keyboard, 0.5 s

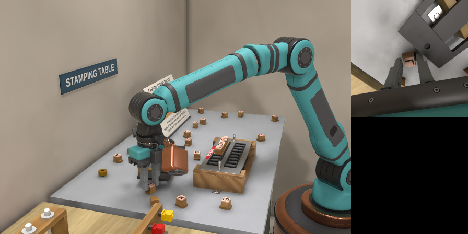R -78 498 974, 0 100 0, 73 0 69, 28. Camera 527, 0 29 96, 100 1 0

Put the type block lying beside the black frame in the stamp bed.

> f1 x14
